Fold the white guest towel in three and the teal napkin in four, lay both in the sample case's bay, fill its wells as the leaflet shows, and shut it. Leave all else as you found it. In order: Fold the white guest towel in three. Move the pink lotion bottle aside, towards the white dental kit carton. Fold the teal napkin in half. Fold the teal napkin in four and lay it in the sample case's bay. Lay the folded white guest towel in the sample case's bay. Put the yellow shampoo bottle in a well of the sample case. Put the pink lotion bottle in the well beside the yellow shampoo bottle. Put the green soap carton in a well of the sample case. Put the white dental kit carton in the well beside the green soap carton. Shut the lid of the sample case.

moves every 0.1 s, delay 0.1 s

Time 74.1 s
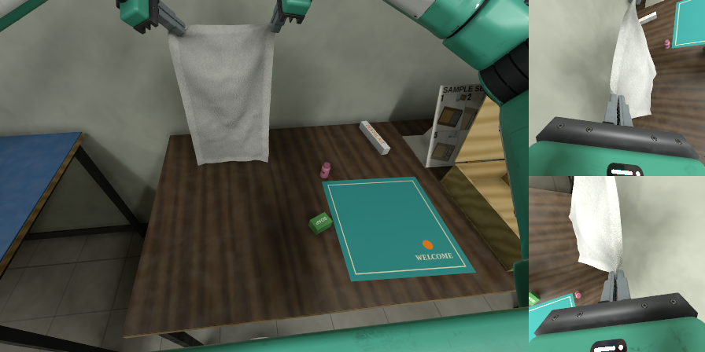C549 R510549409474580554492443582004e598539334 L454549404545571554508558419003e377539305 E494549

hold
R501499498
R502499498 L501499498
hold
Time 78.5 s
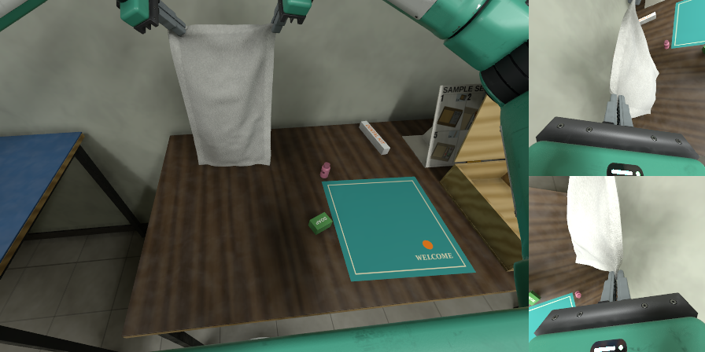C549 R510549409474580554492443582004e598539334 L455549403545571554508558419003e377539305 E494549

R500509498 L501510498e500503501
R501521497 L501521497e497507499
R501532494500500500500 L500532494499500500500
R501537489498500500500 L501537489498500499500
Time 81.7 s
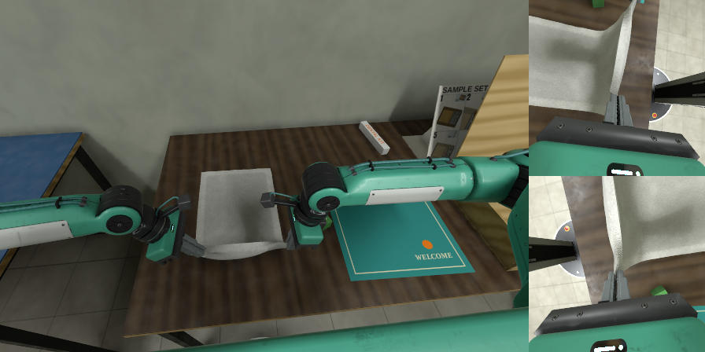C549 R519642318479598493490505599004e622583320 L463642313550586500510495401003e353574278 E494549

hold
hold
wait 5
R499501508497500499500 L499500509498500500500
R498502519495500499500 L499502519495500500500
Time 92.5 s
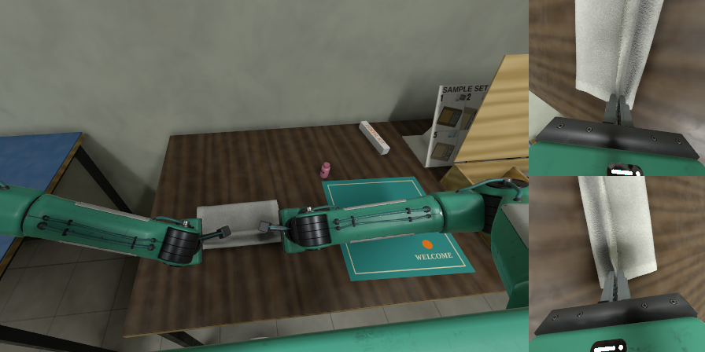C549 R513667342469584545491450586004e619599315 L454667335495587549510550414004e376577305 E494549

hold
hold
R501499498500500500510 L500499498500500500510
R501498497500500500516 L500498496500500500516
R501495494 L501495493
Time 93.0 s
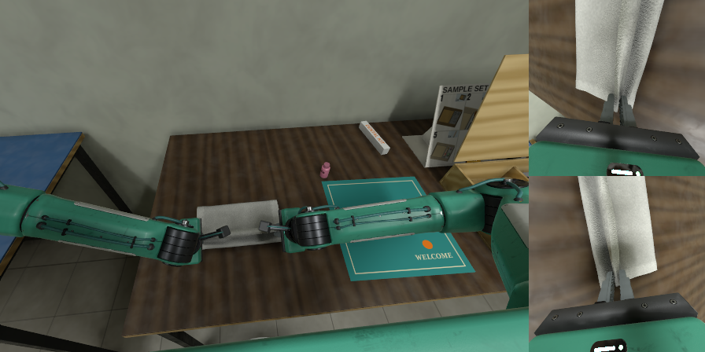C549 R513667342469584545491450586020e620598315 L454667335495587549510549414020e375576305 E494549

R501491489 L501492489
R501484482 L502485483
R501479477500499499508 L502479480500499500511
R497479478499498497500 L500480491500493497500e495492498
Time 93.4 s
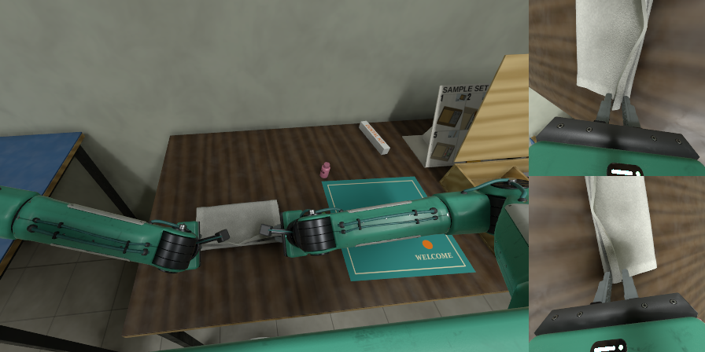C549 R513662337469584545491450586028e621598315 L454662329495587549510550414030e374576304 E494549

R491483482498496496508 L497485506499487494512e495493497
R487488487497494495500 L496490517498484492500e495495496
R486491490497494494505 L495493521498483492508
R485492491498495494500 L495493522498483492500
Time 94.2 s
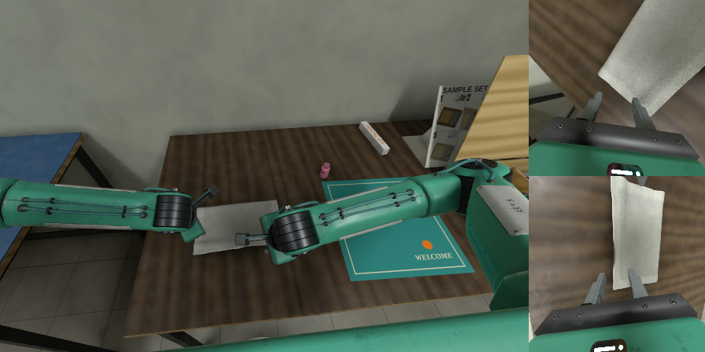C549 R503653326476591535471459587044e607594325 L451654343492590542557539427055e371574301 E494549

R486496490497494495500 L495495523499482493500e501499502
R485497490497495495500 L495495523499482493500e502498503
R486497491497495495500 L495494523499483493500
R486498490497494496500 L495494523499483494500
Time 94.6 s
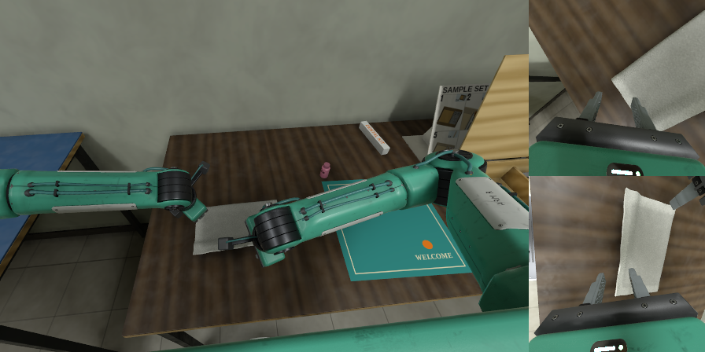C549 R496651322481594528460467586044e595593331 L448652354491592537580529447055e372574302 E494549

R486498490497494496500 L495495522499482494500
R486499490497494496500 L495495522499482494500
R486499490497494496500 L495495522499482494500
R486500491497495496500 L495495523499482495500
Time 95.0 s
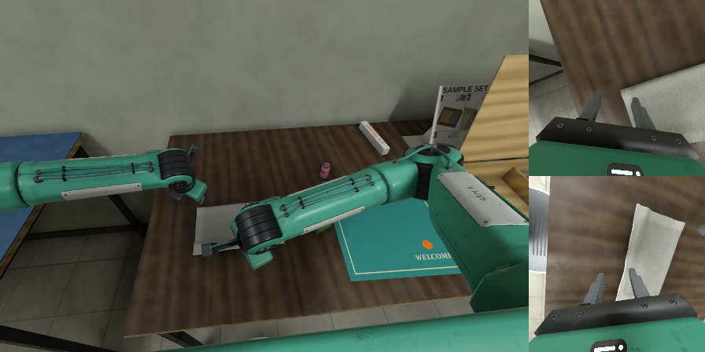C549 R490651318484596522452473583044e588593333 L446651363490594533592521467055e373575303 E494549

R486500491497495496500 L495495523499482495500e509500508
R486500490497494496500 L495495523500481495500
R486500490496494496500e478495505 L495495523500481495500
R486501490496494496500e479496504 L495496522499482495500
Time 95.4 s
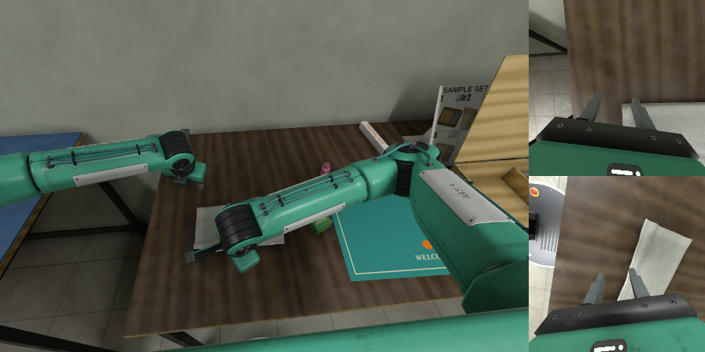C549 R483652314489598516443481580044e576591336 L443649374489595528599512497055e377576306 E494549

R486502490496494496500 L495496523499482495500
R486503490496494496500 L495496523499482496500
R486504491497494497500 L495496522500481496500
R486505490497493497500 L496496523500481496500
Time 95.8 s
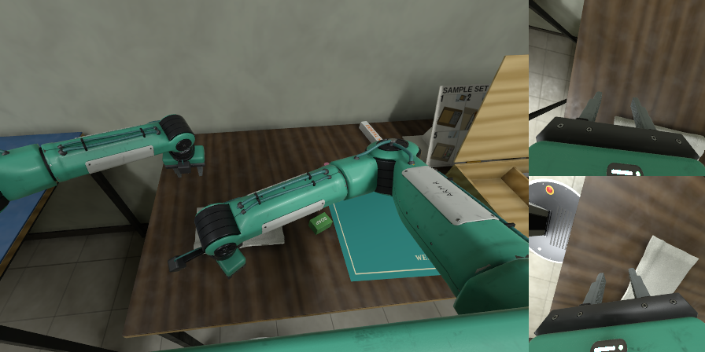C549 R477653311493599510435488575044e569592336 L441648383489597523598506521055e381577308 E494549

R486506490496493497500 L495497522499482497500
R486506491495494497500 L496497522500482497500e517499512
R487507491496494497500 L496497521500482497500
R490505492497495497500 L496496517500486498500
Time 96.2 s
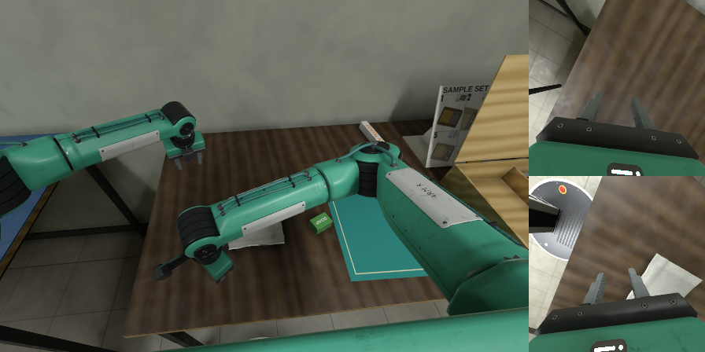C549 R471656307498600503428496569044e560593336 L438647393488597519588502547055e387577312 E494549

R494503494498497498500 L498497511500491499500
R497501496 L499498505500495499500
R500500498500499500500
hold
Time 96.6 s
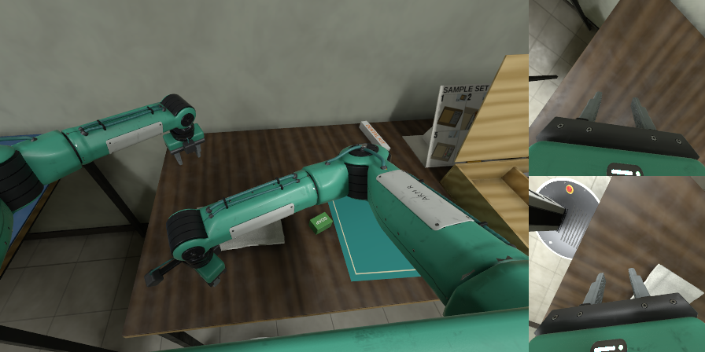C549 R468657305500600500425500566044e555594335 L437647398488598516581500558055e391577315 E494549

hold
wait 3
L502498499
hold
R502500499
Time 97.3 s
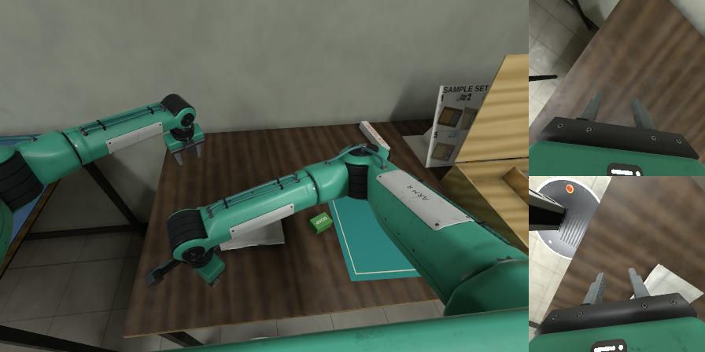C549 R468657305500600500425500566044e555594335 L437647398488598517582500558055e391577315 E494549

hold
R501499499
B500498500
B500492500
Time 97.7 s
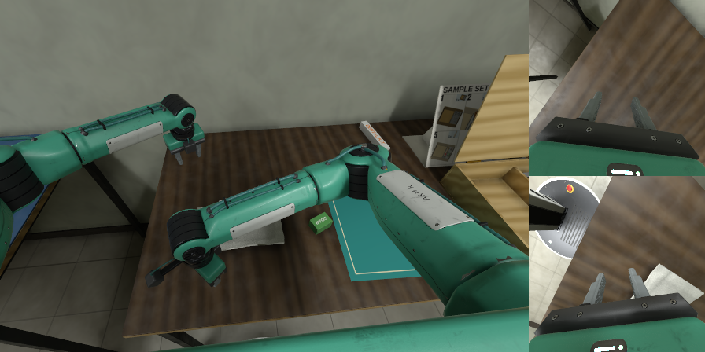C549 R468657305500600500425500566044e555594335 L437647398488598517582500558055e391577315 E494549

B499484500
B498475500
B498467500
B498459501
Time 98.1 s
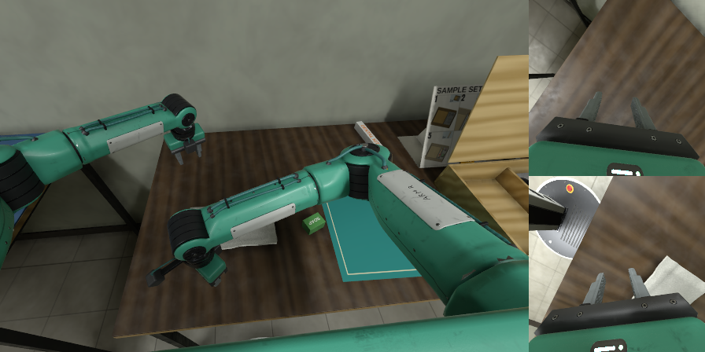C549 R469657305500600500425500566044e555594335 L438647398488598517582500558055e390577315 E494549

B497453501
B497447500
B497441500
B497436500
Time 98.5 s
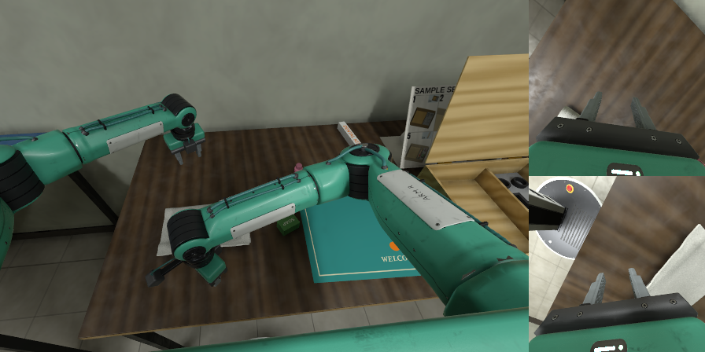C549 R469657305500600500425500566044e553594335 L438647398488598517582500558055e389577315 E494549

B496433500
B496431500
B496430501
L500499499 B496429501
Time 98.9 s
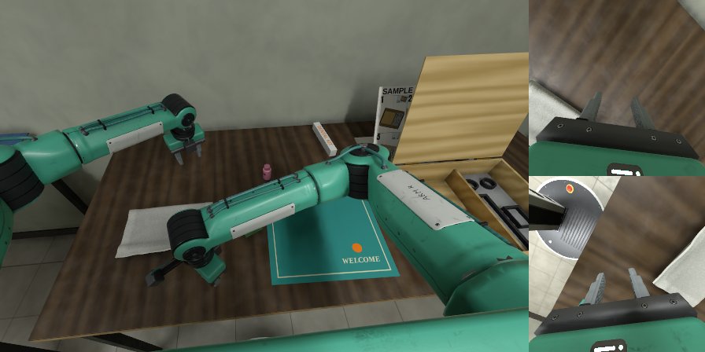C549 R468657305500600500425500566044e555594335 L437647398488598517582500558055e391577315 E494549

B496430500
B496432500
B497435500
B497438500
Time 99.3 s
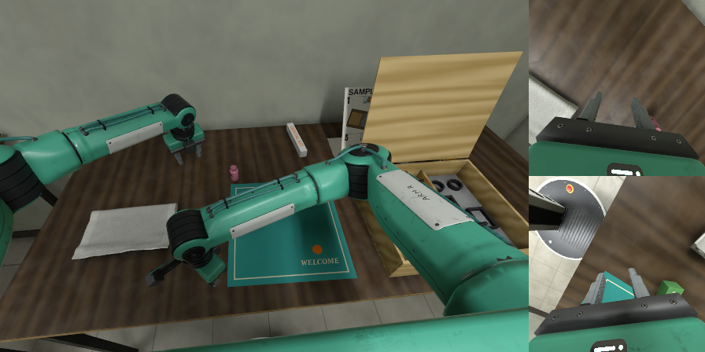C549 R468657305500600500425500566044e555594335 L437647398488598517582500558055e390577315 E494549

B497443500
B497449501
B497456500
B498464500
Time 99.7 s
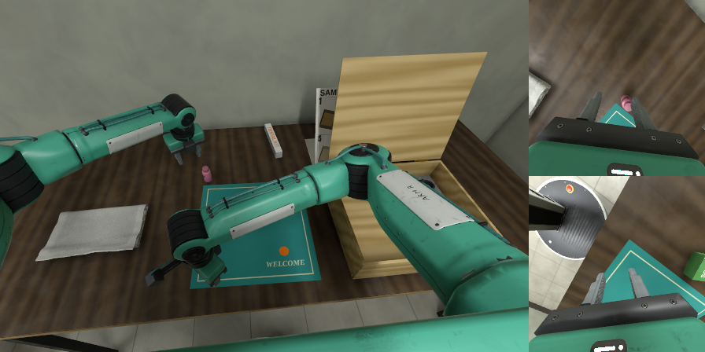C549 R468657305500600500425500566044e554594335 L437647398488598517582500558055e390577315 E494549

B498471500
B499479500
B499488500
hold
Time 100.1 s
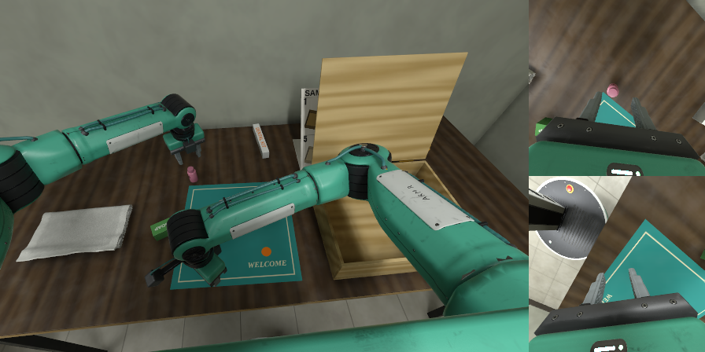C549 R468657305500600500425500566044e554594335 L437647398488598517582500558055e389577315 E494549

hold
hold
hold
hold
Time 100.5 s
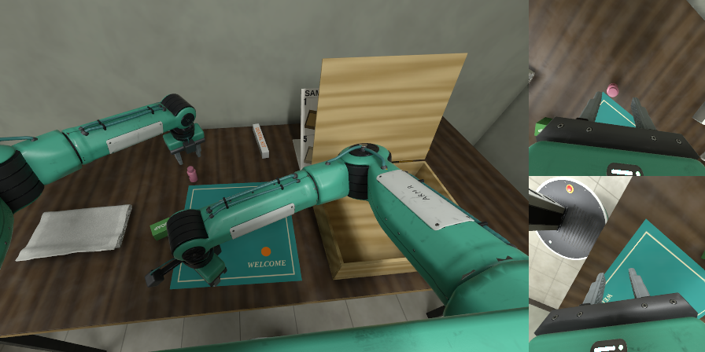C549 R468657305500600500425500566044e556594335 L438647398488598517582500558055e391577315 E494549

L501507498
L498516498
L496524498
L497526498
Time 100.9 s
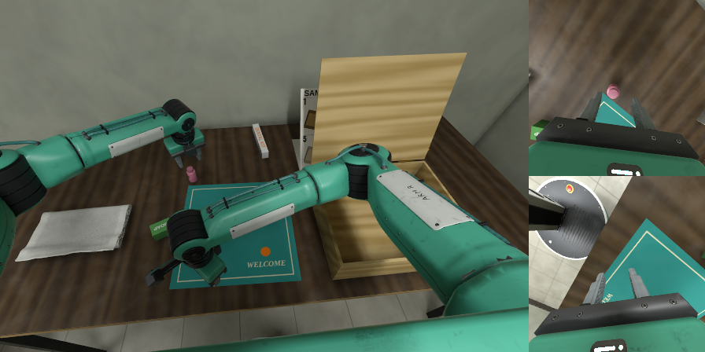C549 R468657305500600500425500566044e555594335 L436652398488598516582500558055e391579315 E494549

L498526497
L499522498
L500518499
L501513500501500500500
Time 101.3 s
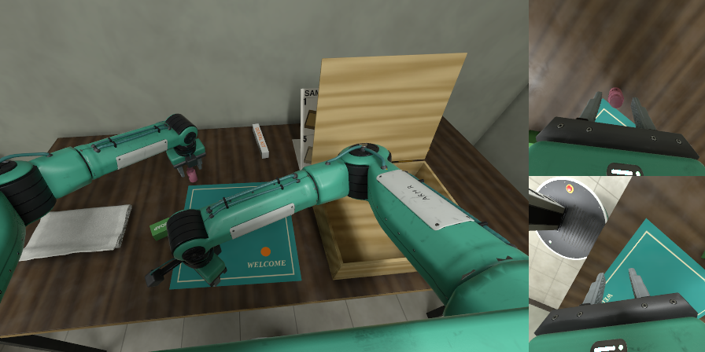C549 R468657305500600500425500566044e555594335 L435663397488598516582500558055e392585314 E494549

L501507499e504502502
hold
L501498499
L501498499500500500497
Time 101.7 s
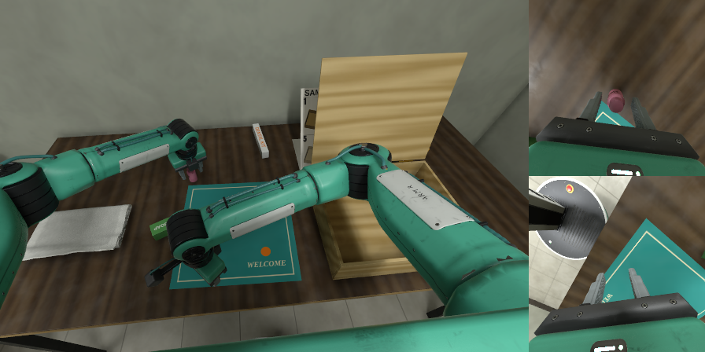C549 R468657305500600500425500566044e555594335 L435666397488598517582500558055e393586314 E494549

hold
L501499499500500500497
hold
L501498499500500501497
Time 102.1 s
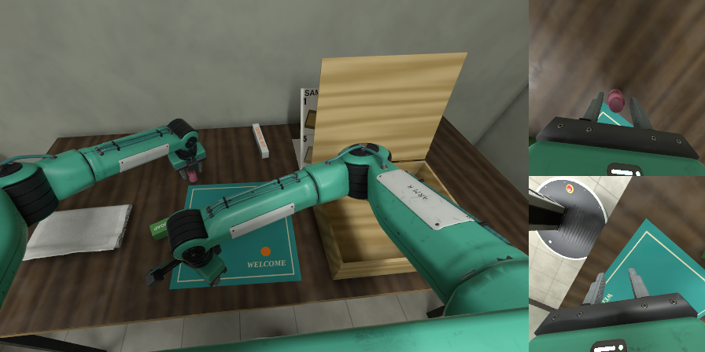C549 R468657305500600500425500566044e555594335 L435666397488598517581500558049e393586314 E494549

hold
L501499499500500500497
hold
L500499499500500500497
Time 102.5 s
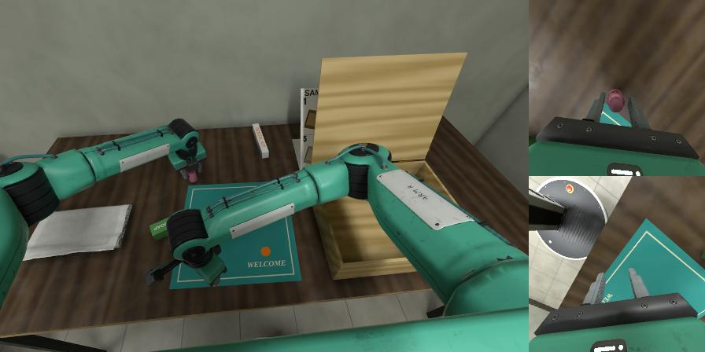C549 R468657305500600500425500566044e555594335 L435666397488598517581500558043e393586314 E494549

hold
L501498499500500500497
hold
L501498499500500500497
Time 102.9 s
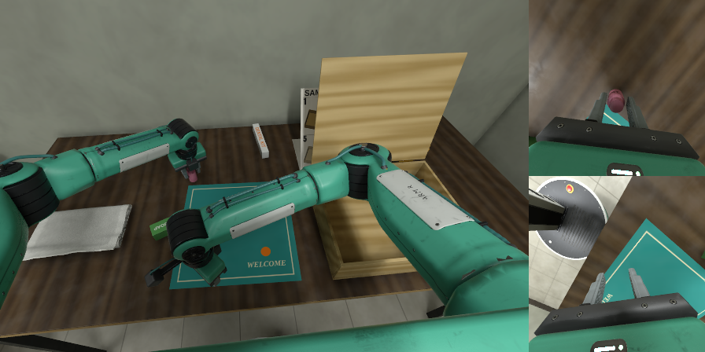C549 R468657305500600500425500566044e555594335 L435665397488598517581500558037e393586314 E494549

L501499499
L501499499501500500497
hold
L501499499500500500497
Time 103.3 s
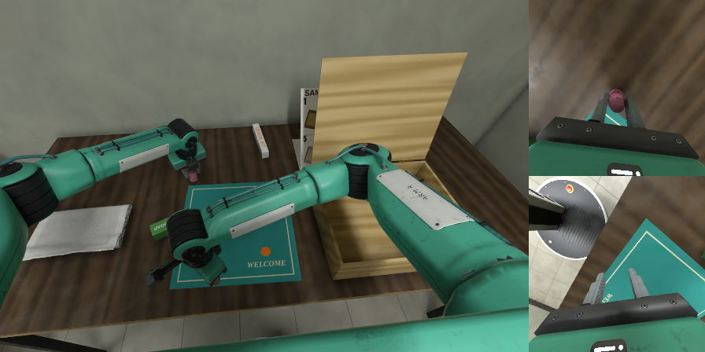C549 R468657305500600500425500566044e555594335 L435665397488598517582500558031e393586314 E494549

hold
L501497499500500500497
L504491500
L509485503
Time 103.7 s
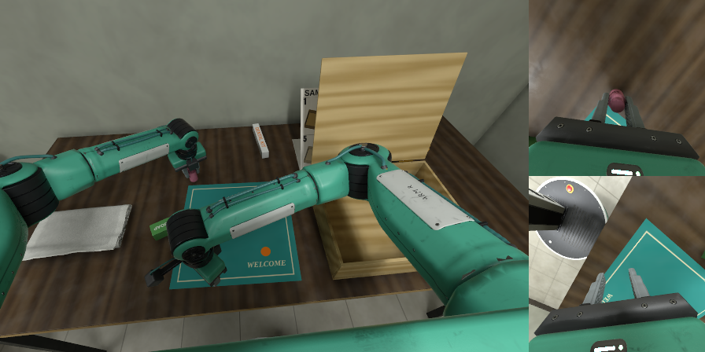C549 R468657305500600500425500566044e555594335 L436665397488598517581500558029e393586314 E494549

L520485507
L530489510500500501500
L535493512
L536497514e538500515
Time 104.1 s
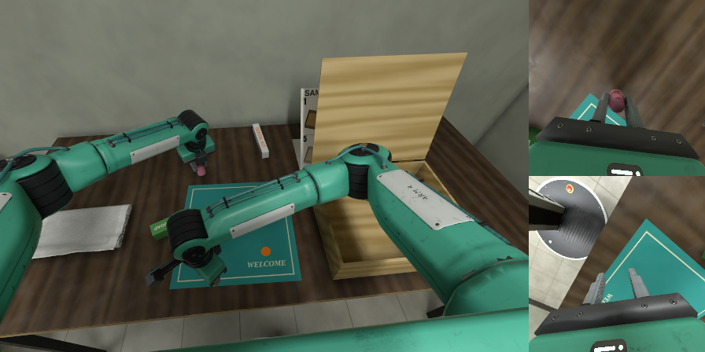C549 R468657305500600500425500566044e555594335 L445660401488598517582500558029e399585317 E494549

L531501512e536500513
L525504509
L516506505
L509508502
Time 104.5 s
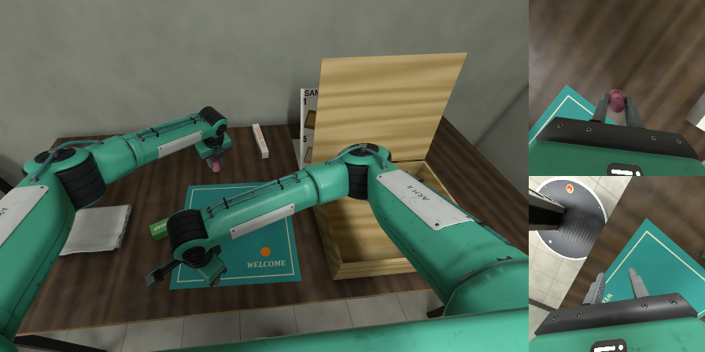C549 R468657305500600500425500566044e555594335 L457662406488598516581501558029e412585322 E494549

L505508501
L503507500
L502503499501500500500
hold
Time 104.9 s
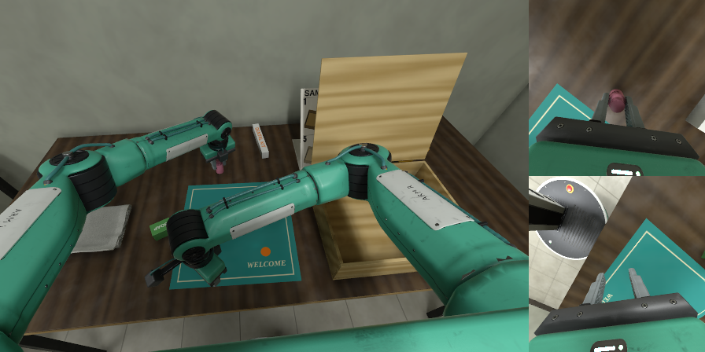C549 R468657305500600500425500566044e555594335 L459666407488598517581500558029e417587323 E494549

hold
hold
L501498499500500500515
hold
hold
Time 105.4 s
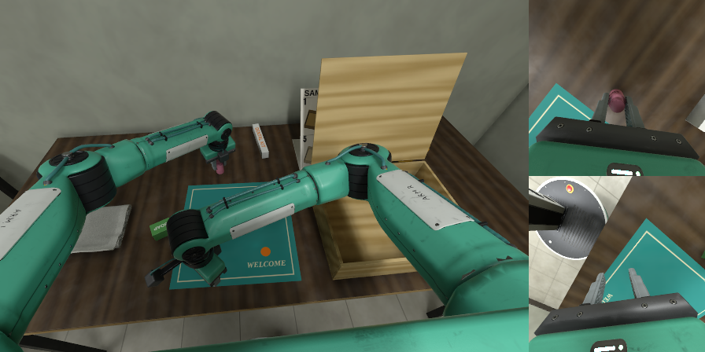C549 R468657305500600500425500566044e555594335 L459666407488598517581500558033e417587323 E494549

L500499499
L500493499
L501482498
L500470497
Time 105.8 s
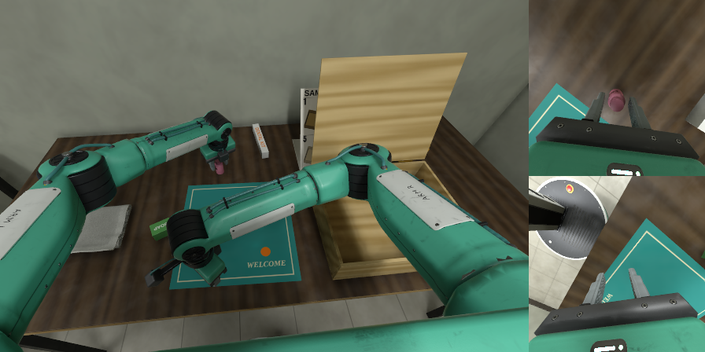C549 R468657305500600500425500566044e555594335 L459665407488598517581500558044e416587323 E494549

L498461496499499499500
R495499498 L492466492496495497500e487484499
R486500497 L482483485493490494500e483492497
R475501497 L473500480491487492500
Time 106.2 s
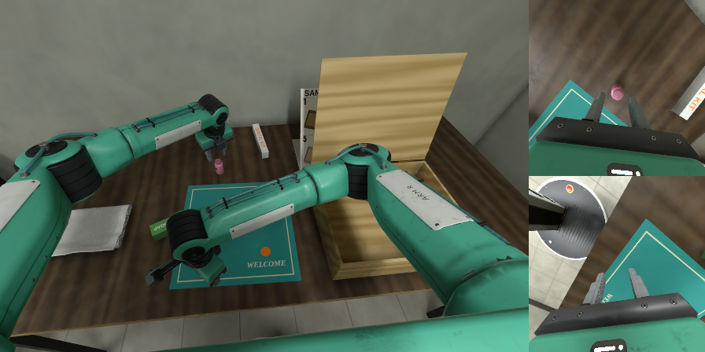C549 R467657305500600500425500566044e554594335 L458651405489598515580499560044e411581323 E494549

R467501496 L468509477491487492500
R463501495 L467513476493490494500
R463501494 L467515474496494496500
R467501495 L470514476
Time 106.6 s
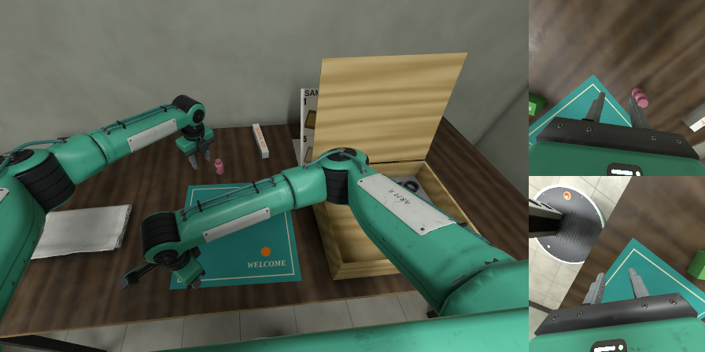C549 R455658304500600500425500566044e542595332 L445653396498600502568500573044e399583317 E494549

R474500496 L476512481499499500500
R484500497 L486507488
R494499499 L496503494
hold
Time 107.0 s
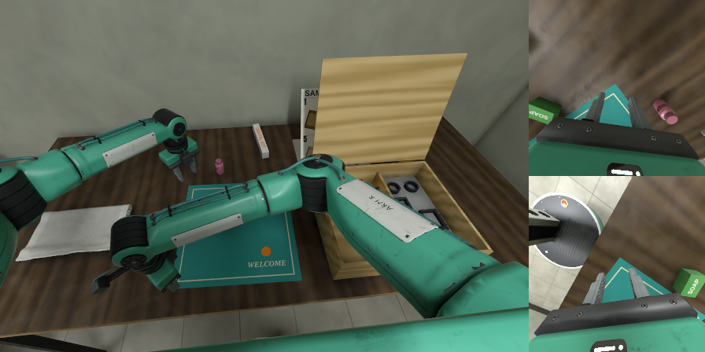C549 R443659302501600500425500566044e531595329 L434659388500600500566500575044e388586311 E494549

hold
hold
R499507499500501501500 L499506499
R498516500 L499515499e505505501
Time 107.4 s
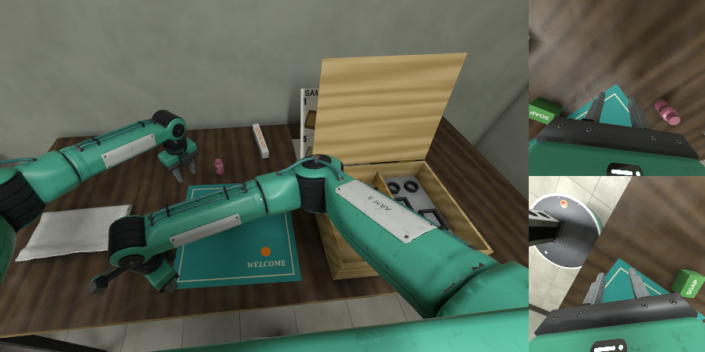C549 R442659303500600500425500566044e531596328 L434659388500600500566500575044e388587311 E494549

R498522501 L499522500500499500500e507508501
R497524501 L499523500e508511501
R498522500500501500500 L499522499500499500500e508511501
R499518499 L499517499
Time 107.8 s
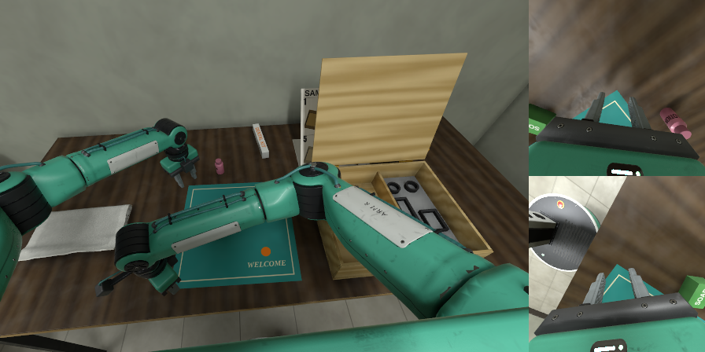C549 R441669303500600500426500567044e530601326 L433669388500600500565500576044e390590311 E494549

R500514499 L501512500
R501510499500500500489 L501510499501500500489
R501505499500499500500 L501505499
R500503500500499500490 L502505500500499500483
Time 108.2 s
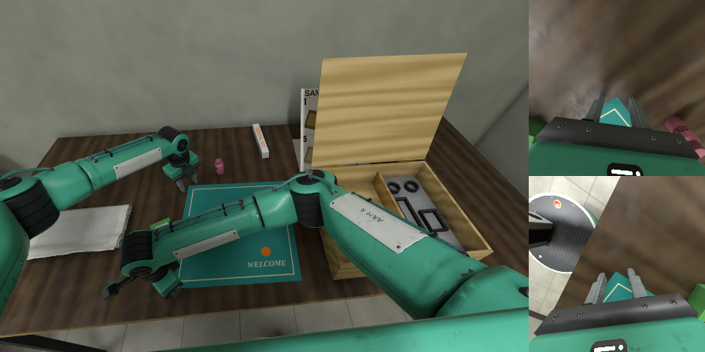C549 R441674303500600500426500567033e529603325 L433673389500600500565500576039e391592311 E494549

L503505501
R501503501500500501490 L502505500500499500490
R501503501500499501490
R501503501500499500493 L501505499500499500494
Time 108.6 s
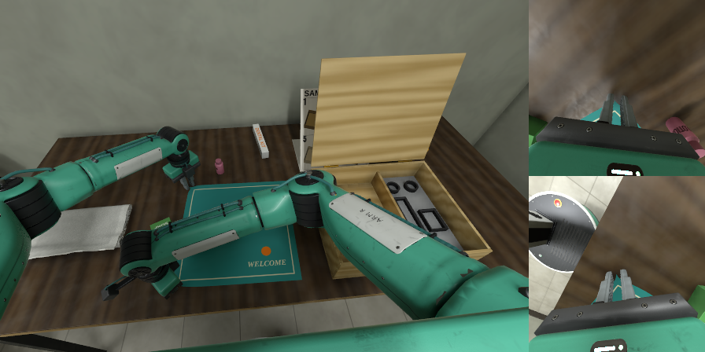C549 R440674304500600500425500566013e529603325 L433673389500600500564500577012e392592312 E494549

R501503501500499500493 L501505499500499500494
hold
R500503501500500501495
hold
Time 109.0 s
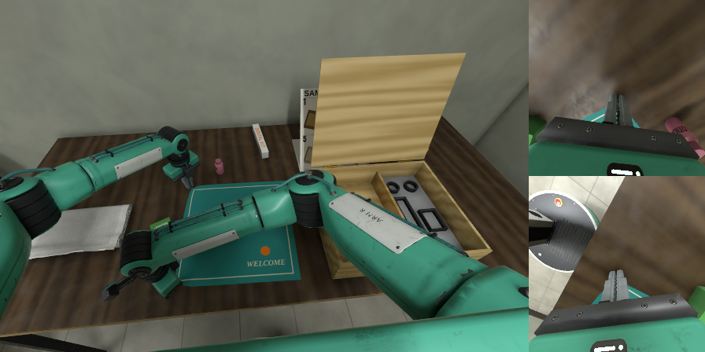C549 R440674304500600500424500565002e529603325 L433673389500600500563500577003e392592312 E494549

hold
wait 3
R500502501 L501503499
R501499501 L501500499
R504493501 L504493499501501500495
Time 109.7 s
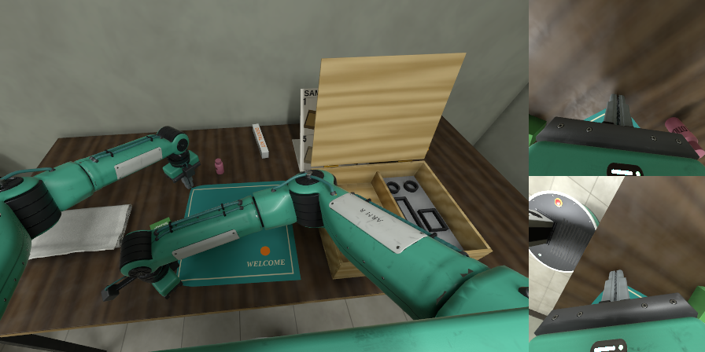C549 R440674304500600500424500565002e529603325 L433673389500600500563500577003e392592311 E494549

R509484501500499500500 L509483498501503500500
R517471500500496499500e512482513 L518470498501506499500
R525464501500493498500 L525462499500510498500
R530464501500488497500 L529463500500513498500
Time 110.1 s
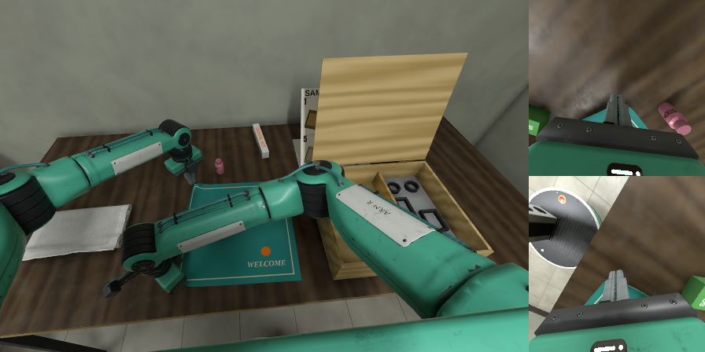C549 R446665304501600500422501563002e532599328 L438665388501600501568499573001e391590311 E494549

R532468502500485496500 L532467501501515497500
R532470502500484496500 L533469501501516497500e512487511
R532472501499484496500 L532471501501516497500
R531476500499484496500 L531475501501516497500
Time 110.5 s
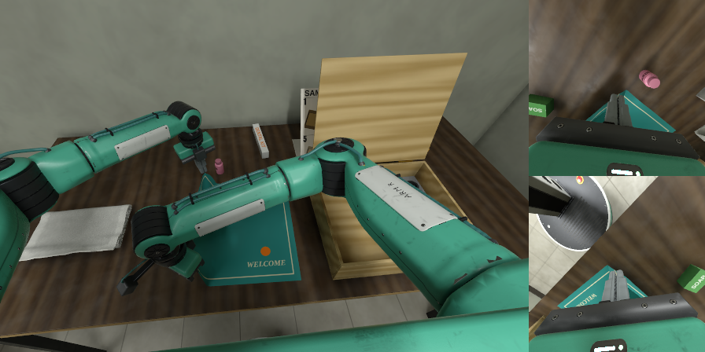C549 R458652305506600500410505544002e541589334 L451651389506600501583495556001e394584315 E494549

R529481501499483496500 L529480500501517496500
R526486501498483496500 L527486501502517496500
R525490501498484496500 L525491501502516497500
R524493501498484496500 L524492500502516497500
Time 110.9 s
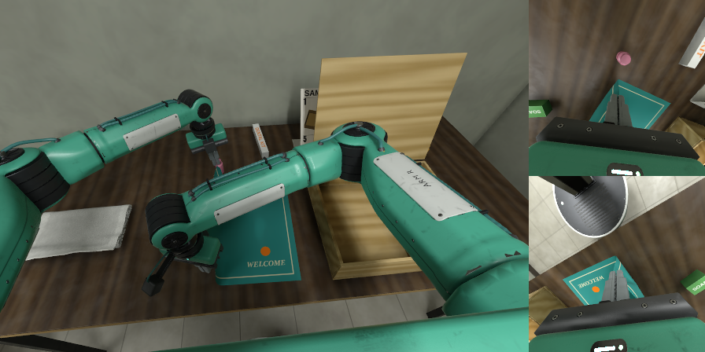C549 R471644305512599500402511518002e551581338 L464643390512599501594488531001e400581319 E494549

R524494500498484496500 L524492500503516497500
R524494500498484496500 L524494500503516496500e513498506
R525495500498484496500 L525495500503516496500
R526499501498484496500 L526498501503516497500
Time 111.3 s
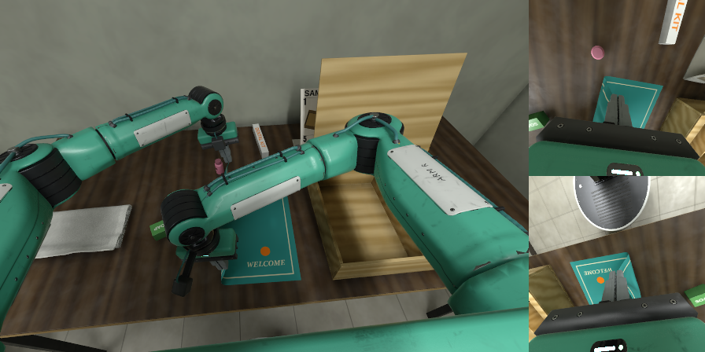C549 R482642306517599501402517493001e557578340 L474641391518598502598482506001e404581321 E494549

R527502501497484496500 L528502501503516497500
R529505501497484496500 L530505501504516497500
R530508501497484496500 L530507501504516497500
R531510500497485496500 L530509501504516497500
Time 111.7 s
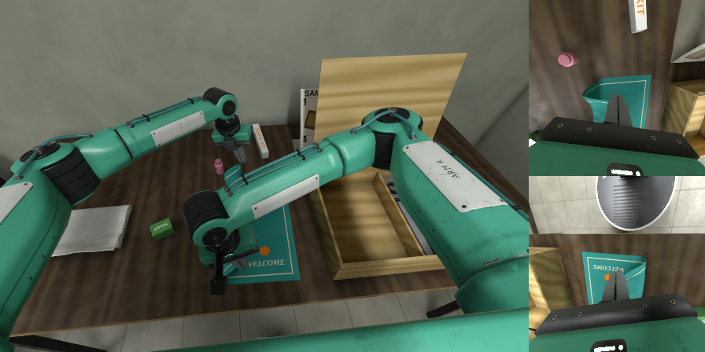C549 R492643306522598501406521472001e563576340 L485642392522598502596478485001e410583322 E494549

R531510501496485496500 L531511501504516497500
R531514501496484496500 L532514501505515497500e526509504
R531519500496484496500 L533518501505515496500e527509503
R532524500496484496500 L532523501505516497500
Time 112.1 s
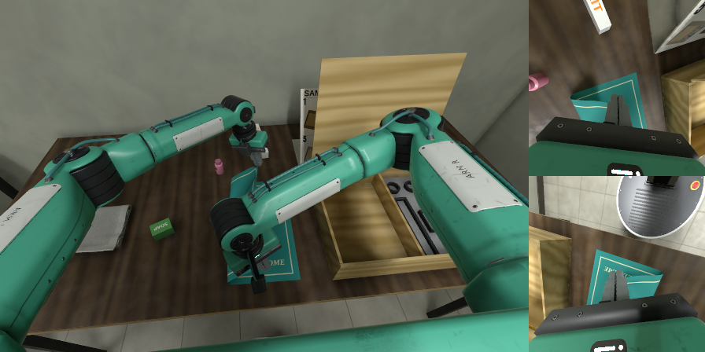C549 R507650307528596501419524447001e575577340 L500649393528596502588475459001e423587324 E494549

R532527500496485496500 L532526502505515497500
R531528500496487496500 L531527502505513497500
R527527500496489497500 L528526501505511497500
R522524500498492498500 L522524500504508498500
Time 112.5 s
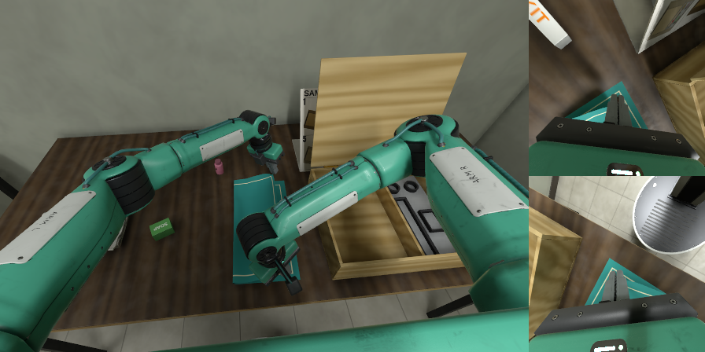C549 R519661307532595502431525432001e581579338 L512660394532595502577475442001e433592324 E494549

R518521500499495499500 L517520501502505499500
R514517499499497499500 L514516501502503500500
R510513499499498499500 L511512500502502500500
R505507500 L505506499
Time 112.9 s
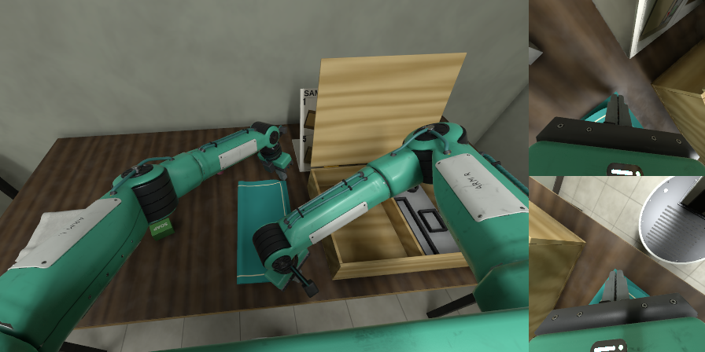C549 R526670307534594502436524427001e587582336 L520669395534594502572476435001e444596322 E494549

R501501499500499500500
R499499499
R499499499
hold
